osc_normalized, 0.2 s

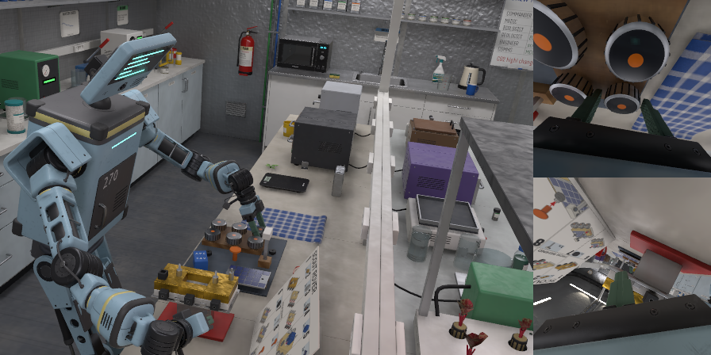R 544 -411 102, 26 91 -33, -78 -1 -63, 0. L 545 227 48, 43 -2 -90, 5 100 1, 69. Base. Camera 846 -1487 953, -16 92 -37, 98 20 9

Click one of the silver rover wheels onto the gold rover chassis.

[0.000, 0.000, 0.000, 0.000, 0.000, 0.000, 1.00, 0.001, 0.001, -0.002, 0.000, 0.000, 0.000, 0.16, 0.000, 0.000, 0.000]
